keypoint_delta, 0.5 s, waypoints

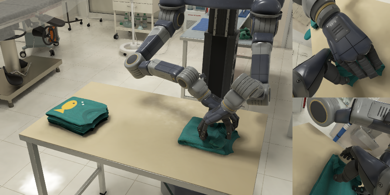R 293 683 1053, 16 98 -8, 90 -17 -40, 71, tips 14 4 125, 21 90 126, 4 90 126, -13 90 122, -28 92 108. L 254 679 975, 16 98 -7, 90 -17 -40, 71, tips 15 -4 125, 21 -90 125, 4 -90 126, -12 -91 122, -28 -92 108. Base. Camera 729, -1 47 88, 100 1 0

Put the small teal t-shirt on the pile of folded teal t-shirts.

R519499492497500501505498498t500500500i500500500m500501500r500500500l500499500 L519499492504499498496501501t500501500i500500500m500500500r500500500l500500500 B500500500
